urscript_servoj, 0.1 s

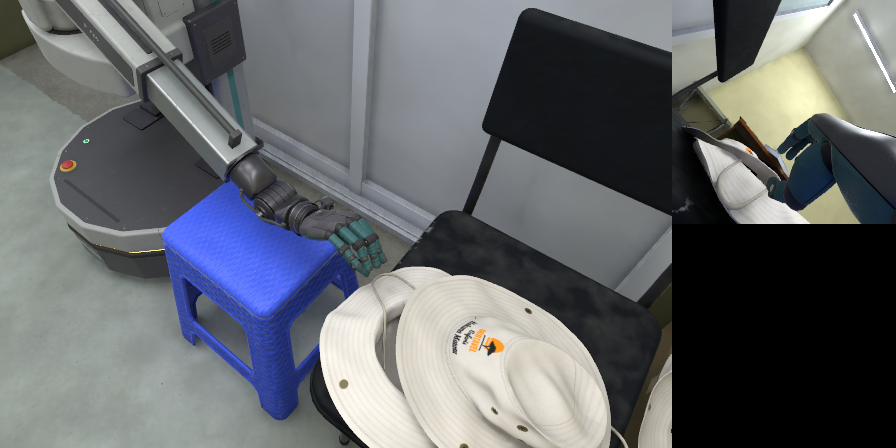R joints -85 67 217 0 35 -12, 119 871 594, 21 89 -40, -13 43 89, 35, tips 15 23 122, 21 72 123, 4 73 123, -12 73 120, -27 73 107. Torso joints 349. Camera 514 1105 1278, -49 -38 -78, -61 79 0
servoj([-1.4812, 1.1750, 0.217, -0.0023, 0.6142, -0.2087])
rq_move(159)
set_thumb([0.015, 0.023, 0.122])
set_index([0.021, 0.072, 0.123])
set_middle([0.004, 0.073, 0.123])
set_ring([-0.012, 0.073, 0.120])
set_little([-0.027, 0.073, 0.107])
set_torso([0.349])

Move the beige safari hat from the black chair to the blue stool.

servoj([-1.4815, 1.1776, 0.221, -0.0017, 0.6114, -0.2090])
set_thumb([0.015, 0.022, 0.122])
set_middle([0.004, 0.072, 0.123])
set_little([-0.027, 0.074, 0.107])
